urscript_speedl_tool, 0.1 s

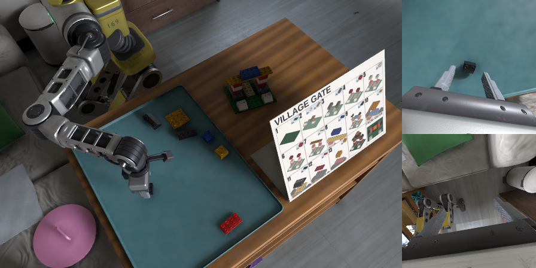R -896 848 1129, 0 100 0, -55 0 83, 110. L -200 898 359, 0 100 0, 6 0 -100, 62. Base. Camera 1735, -4 86 51, 100 4 0

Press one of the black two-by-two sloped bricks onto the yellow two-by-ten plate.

speedl(in_tool([0.000, 0.000, 0.000, 0.00, 0.00, 0.00]), a=5) # right
rq_move(0) # right
speedl(in_tool([-0.002, 0.001, 0.084, 0.00, 0.00, 0.00]), a=5) # left
rq_move(112) # left
set_base([0.000, 0.000, 0.00])
